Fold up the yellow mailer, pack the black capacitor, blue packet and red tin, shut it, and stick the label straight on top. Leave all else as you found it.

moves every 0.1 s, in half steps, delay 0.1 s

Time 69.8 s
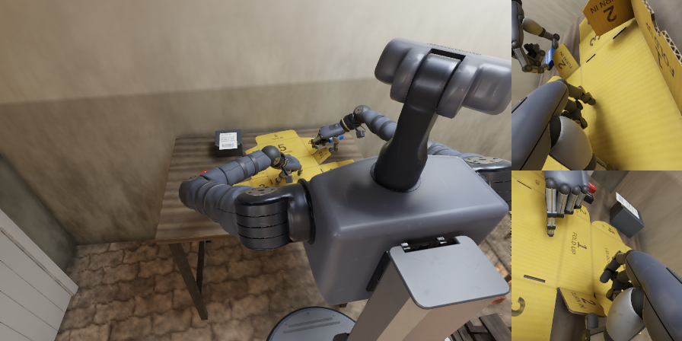C543 R565702496481598502402481508027t517518606i516577608m506543574r490540566l478539559e625651426 L527712465491597521412502452063t512507622i515402625m506456574r490460566l478461560e451651394

R429502489497500516500t502501499 Li505501501
R432518491500500506500t501497501
R436526492499500497500t500496501
R444532494498500490500t499496501 L488558493
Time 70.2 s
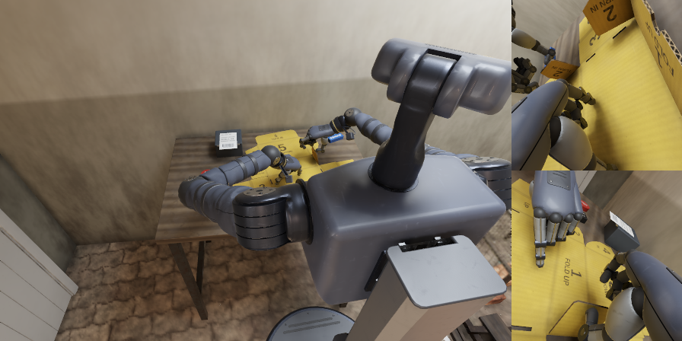C543 R551701493473596502404473507025t519521605i516577608m506543574r490540566l478539559e622654425 L527712465490597520412501452062t512506623i515401626m506456574r490460566l478461560e451651394

R454544496497502486500
R465550500499502487500t498497501
R477550503498500488500
R487546505499500491500t498497500
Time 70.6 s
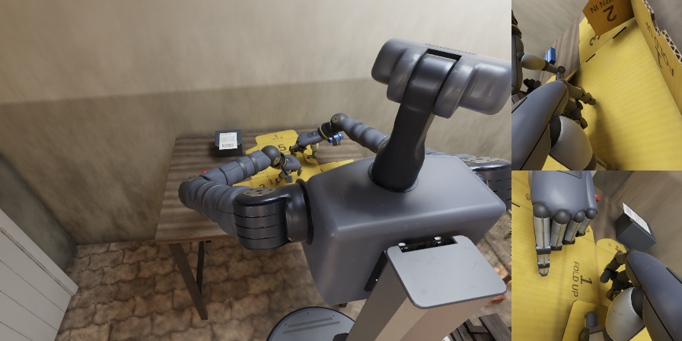C543 R543709491482598501402482508028t517517606i516577608m506543574r490540566l478539559e614655425 L527712465490597521412501452062t512506623i515401626m506456574r490460566l478461560e451651394

R491538505499500493500
R495526507
R501510509
R509484510e522490505 L488558493
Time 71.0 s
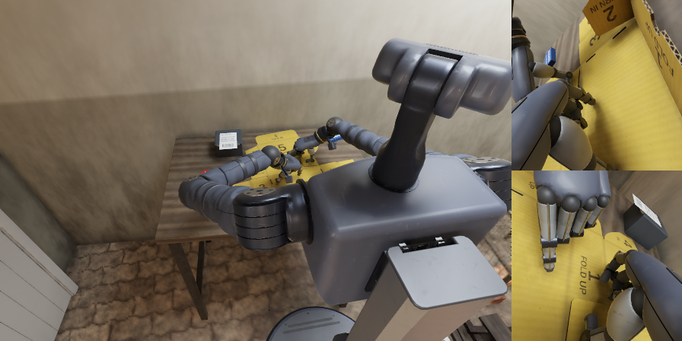C543 R542713490486599501401486508029t516516607i516577608m506543574r490540566l478539559e609654425 L527712465490597521412502452063t512507622i515402626m506456574r490460566l478461560e451651395

R521450513
R537424511
R552424505t500500499
R576448495t500501500
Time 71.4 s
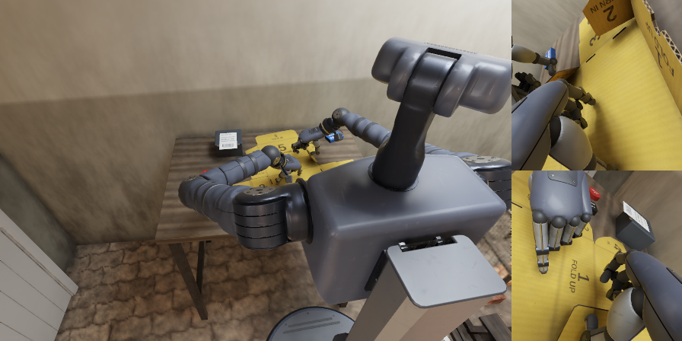C543 R548701491486599501401486508030t516516607i516577608m506543574r490540566l478539559e617652426 L527712465491597521412502452063t512507623i515402626m506456574r490460566l478461560e451651394

R593478485
R603496478
R603498476e591498465
R603498476
